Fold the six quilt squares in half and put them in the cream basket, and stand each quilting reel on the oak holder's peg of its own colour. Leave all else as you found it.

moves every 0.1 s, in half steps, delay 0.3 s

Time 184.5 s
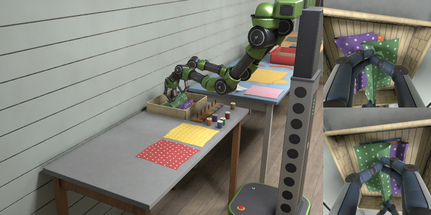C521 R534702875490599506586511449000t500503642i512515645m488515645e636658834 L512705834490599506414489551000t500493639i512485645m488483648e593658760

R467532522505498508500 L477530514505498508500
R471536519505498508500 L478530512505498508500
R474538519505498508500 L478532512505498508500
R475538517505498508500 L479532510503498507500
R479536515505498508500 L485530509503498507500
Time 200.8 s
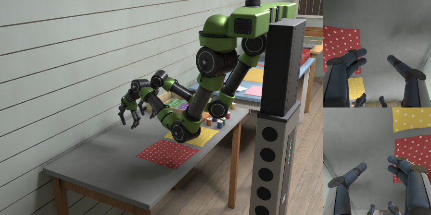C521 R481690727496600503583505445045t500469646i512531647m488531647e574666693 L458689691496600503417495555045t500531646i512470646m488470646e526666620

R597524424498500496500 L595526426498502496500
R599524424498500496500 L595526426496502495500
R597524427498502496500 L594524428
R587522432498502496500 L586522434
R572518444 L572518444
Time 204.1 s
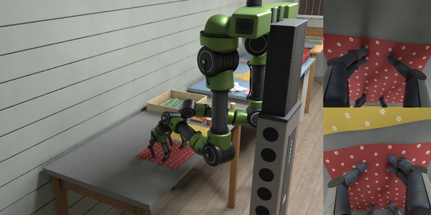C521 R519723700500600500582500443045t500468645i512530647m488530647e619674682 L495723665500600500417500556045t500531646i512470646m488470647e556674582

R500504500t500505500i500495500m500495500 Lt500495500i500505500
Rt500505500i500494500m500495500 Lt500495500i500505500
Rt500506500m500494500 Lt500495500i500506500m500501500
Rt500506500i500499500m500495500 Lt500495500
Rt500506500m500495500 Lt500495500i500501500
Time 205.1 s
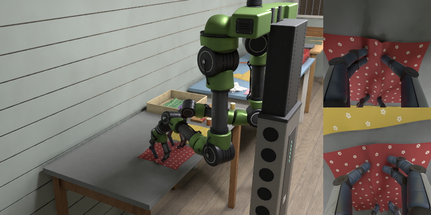C521 R519723700500600500583500444030t500477646i512530647m488517647e619674682 L495723665500600500417500556029t500517645i512471647m488471647e556674583

R500504500t500506498i500496499m500495498 Lt500495500
Rt500519493i500485496m500485494 Lt500495500
Rt500530485i500475492m500476488 Lt500494500i500500501
Rt500529484i500475491m500476488 Lt500498499m500502499
Rt500520488i500482493m500481490 Lt500486493i500511498m500514497
Rt500519490i500488496m500480491 Lt500475484i500523493m500524492
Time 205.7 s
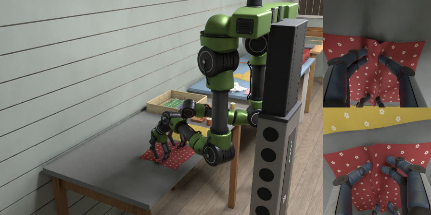C521 R519723700500600500583500444017t500483643i512524645m488511645e619674682 L495723665500600500417500556024t500511646i512471646m488470647e556674583

Lt500469479i500530490m500528490
Rt500519490i500489496m500479490 Lt500479485i500523491m500521492
Rt500520488i500488495m500478489 Lt500484490i500518493
Ri500487495
Rt500521488m500477488 Lt500483489i500518493m500517493
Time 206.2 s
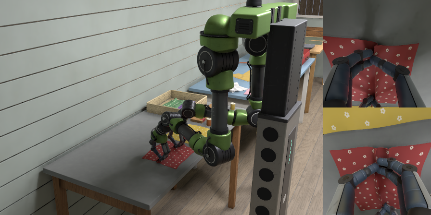C521 R519723700500600500583500444000t500495639i512508641m488504644e619674682 L495723665500600500417500556000t500493637i512484643m488485643e556674582

Ri500487494 Lt500483488i500519492m500518493
Rt500522487i500486494m500477487 Lt500482488
Li500520491m500519492
Lt500482487
R503500499t500522486m500476487 L503500499t500481486i500521491m500520491
R503490499 L503492499
R503480499 L503482499
R503466499i500485493m500476486 L501466498
R500454500 L501454498t500482487i500521491m500518492
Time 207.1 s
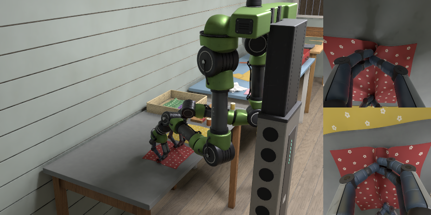C521 R519723700500600500583500444000t500496640i512508643m488504645e619674682 L495723665500600500417500556000t500492638i512484645m488486644e556674582

R500446500 L501446498
R500444500 L501444498
R503444499 L501444498t500482487i500521490m500517492
R503444499 L501444498
R503444499 L501444498m500518492
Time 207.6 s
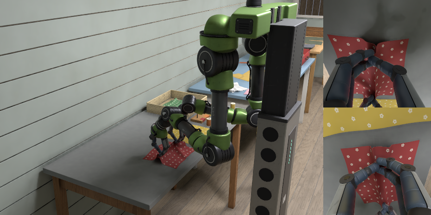C521 R519715700500600500583500444000t500496640i512507642m488504645e619674682 L495715665500600500417500556000t500490638i512485645m488490643e556674583

R500444500 L501444498t500482486i500522490
R500444500 L501446498
R502444501 L501446498
R502444501 L501444498
R502444501 L501444498
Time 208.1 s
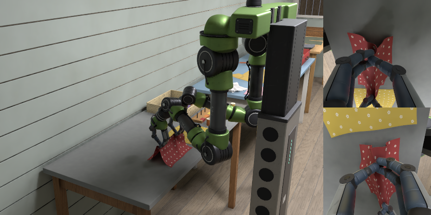C521 R519704700500600500583500444000t500496640i512507642m488504645e616674682 L495704665500600500417499556000t500489638i512486645m488490644e554674585

R503444499 L501444498
R499444502 L497444501
R481442511 L482442510500500500500m500518491
R461442523502498501500 L463440521502498501500
R445440534 L447440530
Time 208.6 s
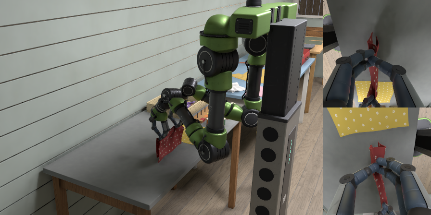C521 R519693700500600500583500444000t500496640i512507642m488504645e612675682 L495693665500600500417500556000t500490638i512486645m488490644e552675589

R439442539501496503500 L439442535501498503500
R438446541501498503500 L438444536501498503500
R439450539502496504500 L440448537501496503500
R439456539 L440454537502496504500
R438460541502498504500 L437462538
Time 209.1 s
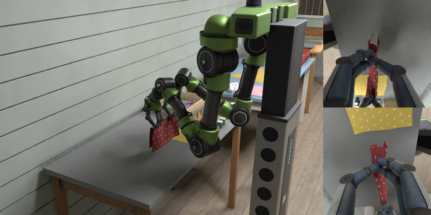C521 R511682704499600501583501445000t500496640i512507642m488504645e598674684 L488682669499600501417499555000t500490638i512486645m488490644e544674600

R434468543502498504500 L436470540502498504500
R434474543502498504500 L433476540502498504500
R431478544504500505500 L433478540504500505500
R433480545504500505500 L432480542504500505500
R431480544504500505500 L432480542503500507500
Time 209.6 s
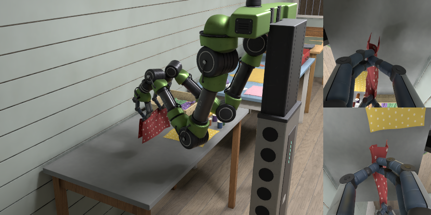C521 R496673713497600502584503447000t500496640i512507642m488504645e582670688 L473673678497600502416497553000t500490638i512486645m488490644e533670613

R430482545504500505500 L431482544
R429484547504500505500 L431484544503500507500
R429484547503500507500 L429486544
R427486546 L429486544504500505500
R427486546503500507500 L427488543504500505500
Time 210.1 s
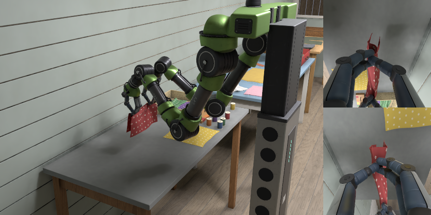C521 R482669723495600504585506447000t500496640i512507642m488504645e569664693 L459669687495600503416494553000t500490638i512486645m488490644e524664622

R426488548 L427488546504500505500
R425490549504500505500 L426490548504500505500
R424492551504502505500 L425492549504500505500
R425494549503502507500 L425494547504500505500
R433494545 L432496542504500505500
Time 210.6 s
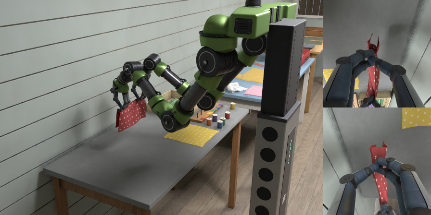C521 R466666732492600505584509447000t500496640i512507642m488504645e558657698 L444666697492600505416490553000t500490638i512486645m488490644e515657629

R446496536502500504500 L444496535
R461496527502500504500 L460498524502500504500
R475498517 L473498516
R487498509
L496500502501500503500
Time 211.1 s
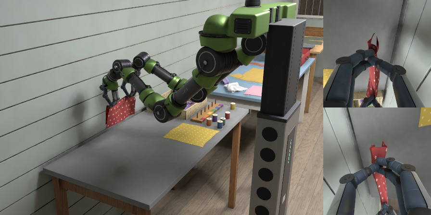C521 R452665742490599507584512447000t500496640i512507642m488504645e548648703 L429665706490599507416488553000t500490638i512486645m488490644e506648636

hold
hold
hold
hold
hold
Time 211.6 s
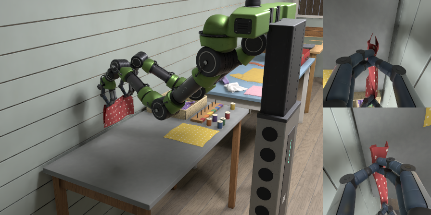C521 R449665743489599507584513447000t500496640i512507642m488504645e546645704 L426665708488599507416486553000t500490638i512486645m488490644e504646638

hold
R503500499
hold
hold
hold
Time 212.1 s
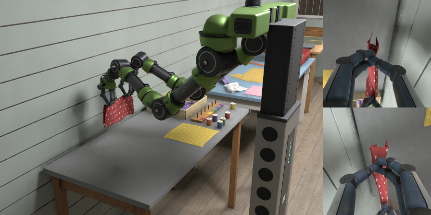C521 R449665743489599507584513447000t500496640i512507643m488504645e546645704 L426665708488599507416486553000t500490638i512486645m488490644e504646638

hold
hold
hold
B500499500
B500495500
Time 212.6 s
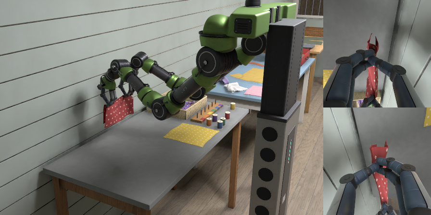C521 R449665744489599507584513447000t500496640i512507643m488504645e546645704 L426665708488599507416486553000t500490638i512486645m488490644e504646638

B500488500
B500481500
B501473500
B501466500
B501460501
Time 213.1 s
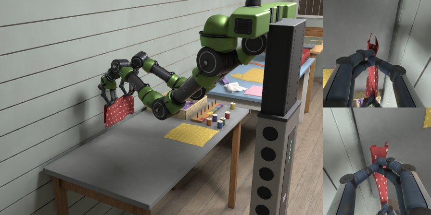C521 R450665745489599508584513447000t500496640i512507643m488504645e547645706 L428665710489599508416486553000t500490638i512486645m488490644e505646639

B500454501
B501448501
B501443500
B501439500
Rt500522486 B501435501
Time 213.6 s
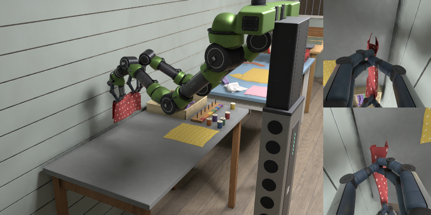C521 R460665762489599507584513447000t500496640i512507643m488504645e556645721 L438665727488599508416486553000t500490638i512486645m488490644e515646654

B501431501
B501429501
B501427500
B501425501
B501424501
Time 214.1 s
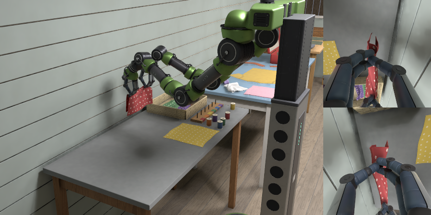C521 R477665790489599507584513447000t500496640i512507643m488504645e573645748 L455665755488599508416486552000t500490638i512486645m488490644e531646681

B501425501
B502426500
B502428500
B501430501
B501433501
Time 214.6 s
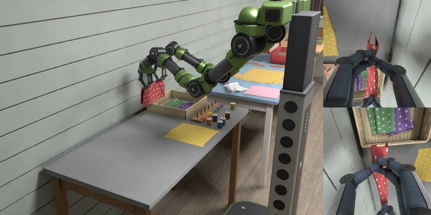C521 R497665823489599507584513448000t500496640i512507643m488504645e592645781 L475665787488599507416486552000t500490638i512486645m488490644e551646714

B501437501
B501441500
B501446500
L499500494 B501451501
B501458501
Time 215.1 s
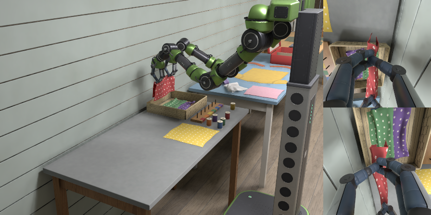C521 R515665853488599507584514448000t500496640i512507643m488504645e610645811 L492665817488599507416486552000t500490638i512486645m488490644e569646744

B500464500
B500471500
B500477500
B501484500
B500492500
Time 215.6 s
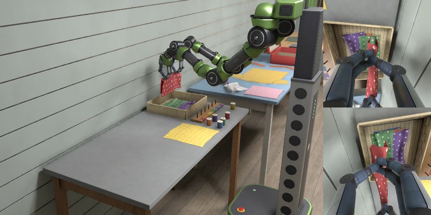C521 R525665871488599507584513448000t500496640i512507643m488504645e623645832 L503665835488599507416486552000t500490638i512486645m488490644e581646765

hold
hold
hold
hold
hold
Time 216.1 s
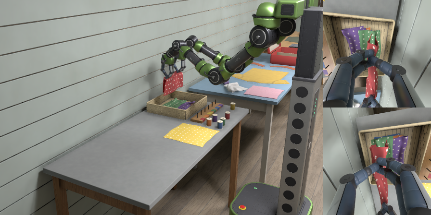C521 R529665877488599507584513448000t500496640i512507643m488504645e626645838 L507665841488599507416486552000t500490638i512486645m488490644e585646771

R503498502 L503498502
R503498499 L503498499
hold
hold
hold
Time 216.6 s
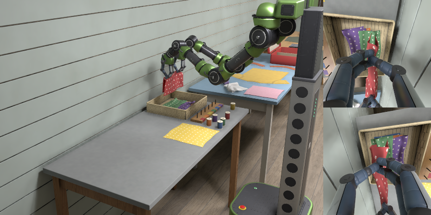C521 R529665876488599507584513448000t500496640i512507643m488504645e626645838 L506665841488599507416486552000t500490638i512486645m488490644e585646771

hold
hold
hold
hold
hold
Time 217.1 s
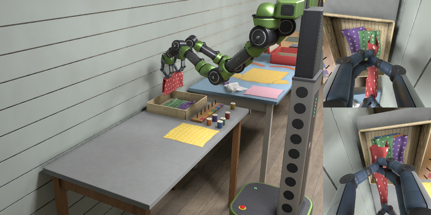C521 R529665876489599507584514448000t500496640i512507643m488504645e626645838 L506665840488599507416486552000t500490638i512486645m488490644e585646771

hold
hold
hold
hold
R492508505 L493506503
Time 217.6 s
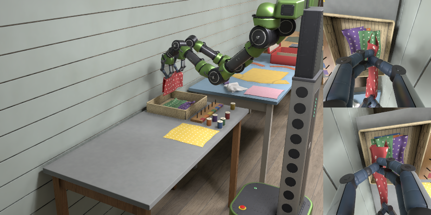C521 R529665876489599507584514448000t500496640i512507643m488504645e626645838 L506665840488599507416486552000t500490638i512486645m488490644e585646771

R484516511 L482514510
R472528518501500503500 L470526517502500501500
R467536522 L464536519
R465542520502500504500 L464542519502500504500
R469544518 L468544517
R476546515502502504500 L475546513502502504500
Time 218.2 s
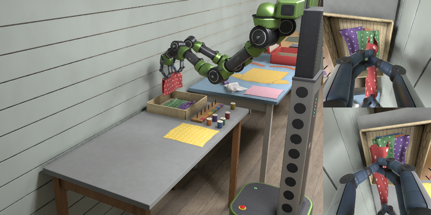C521 R526667877488599507584514448000t500496640i512507643m488504645e625644839 L504667842488599507416486552000t500490638i512486645m488490644e584644772

R482546512502502504500 L482548510502502504500
R490548508502502504500 L488548507
R495550504504500505500 L493550503503500507500
R503554499503500507500 L501552498503500507500
R508556495505500508500 L509556494505500508500
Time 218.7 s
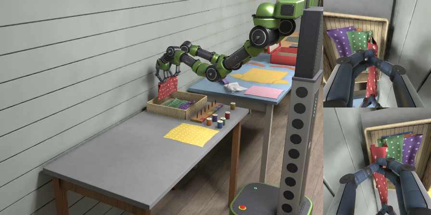C521 R519676881487599508584515448000t500496640i512507643m488504645e622641840 L497676846487599508416484552000t500490638i512486645m488490644e581641773

R515556491505500510500 L514554490506500509500
R520552487505500510500 L519552486506500509500
R527546484507500512500 L526546481507500512500
R535540480508502510500 L534542477507500512500
R542538475508502510500 L541536474507500512500
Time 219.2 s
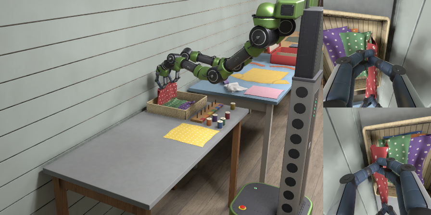C521 R519687881483598510583520448000t500496640i512507643m488504645e625644839 L497687846483598511417480552000t500490638i512486645m488490644e584645771

R546534473507500512500 L545534472505500510500
R547534471507500512500t500522486 L546534470505500510500
R546534470507500512500 L546536470507500512500
R545536472508500510500 L545536472507500512500
R543536473505500510500 L543536471507500512500
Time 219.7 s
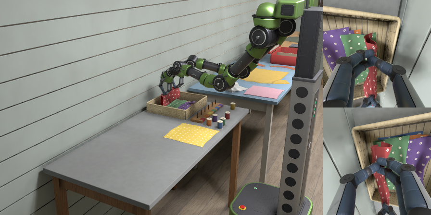C521 R525695878476596515581529449000t500496640i512507643m488504645e636655834 L503695842476596515419471551000t500490638i512486645m488490644e592655763

R542536475507500512500 L542536472507500512500
R543536473507500512500 L542536472507502512500
R543536473508500510500 L542536472508502510500
R543536473508500510500m500475486 L542536472506500509500
R542536472506500509500 L542534472506500509500
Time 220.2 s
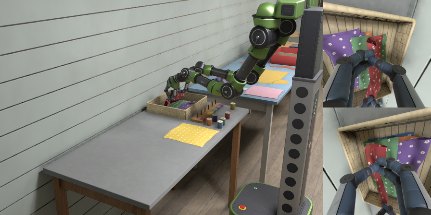C521 R534702872468593519579537451000t500496640i512507643m488504645e648664829 L511702837468593520421463549000t500490638i512486645m488490644e603664755

R543536473505500508500 L543534473503500509500
R543534473505500508500t500522486 L545534472503500509500
R543532473505500508500 L545534472505500508500
R538528474505500508500 L538530474505500508500
R533524478503500507500 L531524477
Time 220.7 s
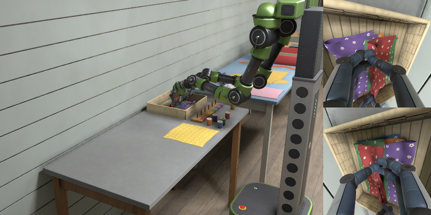C521 R542709867462590524576545453000t500496640i512507643m488503646e660669824 L519709832462589524424455547000t500490638i512486645m488490644e612669746

R524518485m500475485 L523518484502500504500
R518512490501500503500 L516512489
R510506495 L512508493
hold
hold
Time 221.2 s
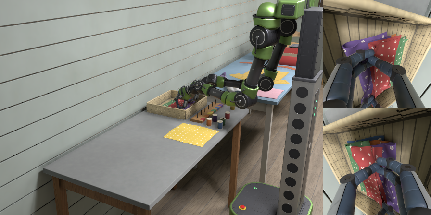C521 R549715863458587526574549454000t500496640i512507643m488504646e669672821 L526714827458587526426451546000t500490638i512486645m488490644e619672739

hold
Rm500476486 Lt500483486
Rt500511493i500494497m500487492 Lt500495495i500513494m500509496
Rt500490502i500510502m500509499 Lt500521505i500497500m500493501
Rt500474505i500522504m500524501 Lt500539507i500485502m500481503
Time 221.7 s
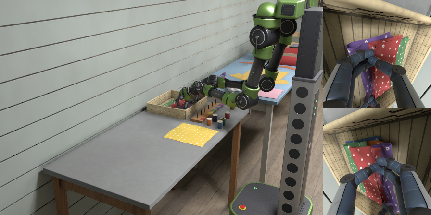C521 R549715862458587526573550454000t500496640i512507643m488504646e671672821 L527715827458587526426450546000t500490638i512486645m488490644e620672738

Rt500471505i500523503m500527501 Lt500538507i500481502m500478503
Ri500516502 Lt500527503i500485502m500484502
Rt500492501i500507500m500510500 Lt500511500i500494500m500493500
Ri500502500m500503500 Lm500498500
hold
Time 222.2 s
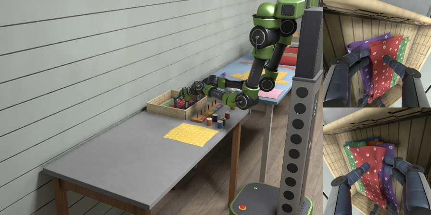C521 R550716862458587526573550454037t500472645i512527646m488525646e671672821 L527716826458587526426450546035t500525645i512473646m488473646e620672738

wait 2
R501496498 L501496498
L501494498
R501492498 L501492498
R501492498 L503492499
R503490499 L503490499
R503492499 L503490499
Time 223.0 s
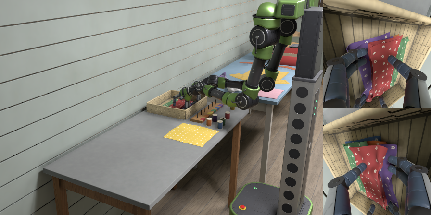C521 R550715862458587526573550454045t500468646i512531646m488531646e671672821 L527715826458587526426450546045t500532645i512470646m488470646e620672738

R503490499 L500490500
R501490498 L500490500
R501486498 L500488500
R501484498 L501484498
R500478500499500497500 L501478498498500499500
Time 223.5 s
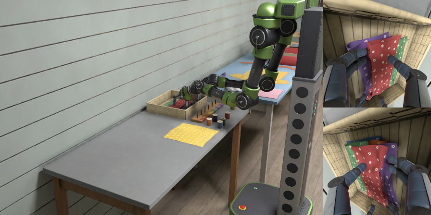C521 R550714862458587526573550454045t500468646i512531646m488531646e671672821 L527714826458587526426450546045t500532645i512470646m488470647e620672738

R502472501497500493500 L501470498496500495500
R502462501493500488500 L500462500493500488500
R503454499489500484500 L500454500489500484500
R501446498485500479500 L503448499486500477500
R504440498482500472500 L507442497482500472500
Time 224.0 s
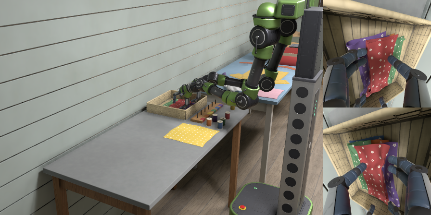C521 R550710862459588525574548453045t500468646i512531646m488531646e670672821 L527710826459588525426452546045t500532645i512470646m488470647e620672738

R508438495482500469500 L510438495481500471500
R513438491480500468500 L513438491480500468500
R515442488480500468500 L515442491480500468500
R518448488479500470500 L516448489480500468500
R516458489482500472500 L516458489482502472500
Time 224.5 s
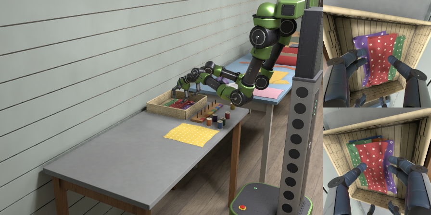C521 R551699862475596515581529449045t500468646i512531646m488531646e662670824 L528699826475596515419471550045t500532645i512470646m488470647e614670744

R515468491485500476500 L515468491485500476500
R512478493489500481500 L513478491488500482500
R509486494490500486500 L510484495490500486500
R507490497
R504496498498500496500
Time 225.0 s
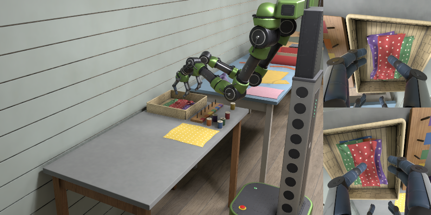C521 R554690859495600503584506447045t500468646i512531646m488531646e651665827 L532690824495600503415494553045t500532645i512470646m488470647e606666752

hold
R501498498
hold
hold
B500503500
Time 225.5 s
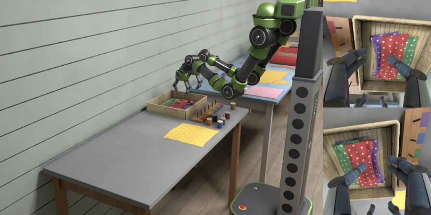C521 R555689859500600500585500447045t500468646i512531646m488531646e648664828 L533689823500600500415500553045t500532645i512470646m488470647e603664755

B500510500
B500520500
B499531500
B499542499
B499552499
B500559499
